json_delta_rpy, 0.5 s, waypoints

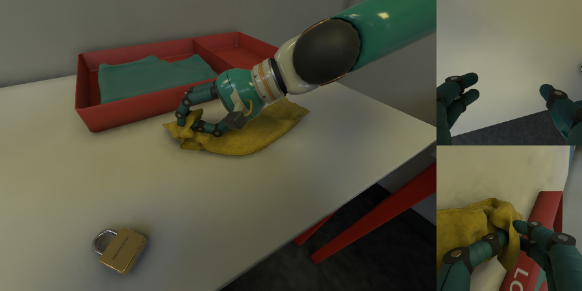R 417 -188 834, 64 51 -57, 44 36 82, 1, tips 0 -8 143, 12 11 146, -12 10 146. L 425 219 987, 15 -10 -98, -52 -85 1, 78, tips 0 48 146, 12 -47 147, -12 -47 147. Base. Head -40 45. Camera 170 -52 1046, 54 -46 -71, -64 -77 0

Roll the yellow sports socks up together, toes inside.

{"right": {"position": {"x": -2.5, "y": -1.2, "z": 0.4}, "rotation": {"roll": -3.6, "pitch": 5.0, "yaw": -0.2}, "grip": 0.00, "thumb": {"thumb_x": 0.0, "thumb_y": 7.0, "thumb_z": -3.0}, "index": {"index_x": 0.0, "index_y": -7.0, "index_z": -3.0}, "middle": {"middle_x": 0.0, "middle_y": -7.0, "middle_z": -3.0}}, "left": {"position": {"x": 0.0, "y": 0.0, "z": -0.1}, "thumb": {"thumb_x": 0.0, "thumb_y": -0.5, "thumb_z": 0.0}, "index": {"index_x": 0.0, "index_y": 0.2, "index_z": 0.0}, "middle": {"middle_x": 0.0, "middle_y": 0.1, "middle_z": 0.0}}, "base": {"forward": -0.2, "left": -0.1, "turn_left": 0.0}}
